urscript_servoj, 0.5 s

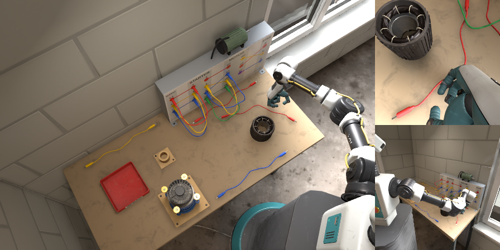R joints 7 62 69 81 -95 -29, 278 -566 51, -61 18 -77, 77 36 -53, 11, tips 18 29 106, 18 66 108, 6 43 74, -10 40 66, -21 39 60. Torso joints 422. Base. Camera 414 201 1418, 18 -35 -92, -94 -35 -5
servoj([0.1270, 1.0817, 1.2097, 1.4093, -1.6577, -0.5026])
rq_move(226)
set_thumb([0.018, 0.029, 0.106])
set_index([0.018, 0.066, 0.108])
set_middle([0.006, 0.043, 0.074])
set_ring([-0.010, 0.040, 0.066])
set_little([-0.021, 0.039, 0.060])
set_torso([0.422])
set_base([0.000, 0.000, 0.0000])

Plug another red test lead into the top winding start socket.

servoj([0.1091, 1.1193, 1.0101, 1.7861, -1.7265, -1.0733])
set_thumb([0.017, 0.028, 0.106])
set_index([0.017, 0.066, 0.108])
set_middle([0.006, 0.043, 0.075])
set_ring([-0.010, 0.041, 0.066])
